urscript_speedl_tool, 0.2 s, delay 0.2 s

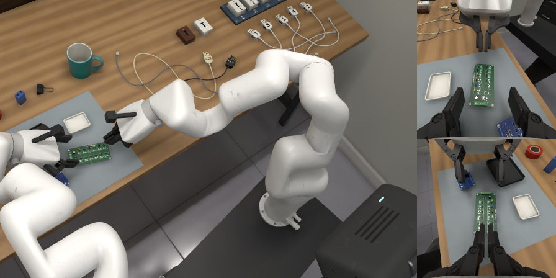R -52 1226 627, -67 71 -23, -31 0 95, 6. L -173 1231 574, 78 56 28, 36 -3 -93, 74. Camera 1309, 17 87 46, 98 -19 0

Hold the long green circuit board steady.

speedl(in_tool([0.000, 0.000, 0.000, 0.00, 0.00, 0.00]), a=5) # right
rq_move(233) # right
speedl(in_tool([-0.001, -0.002, 0.003, 0.00, 0.01, 0.02]), a=5) # left
rq_move(43) # left
